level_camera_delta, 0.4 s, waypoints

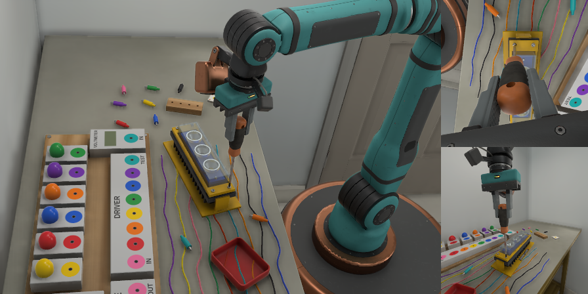R 111 747 916, 0 100 0, -80 0 -60, 30. Camera 971, 7 65 75, 99 -10 0

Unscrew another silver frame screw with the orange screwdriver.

R498501499500382500491
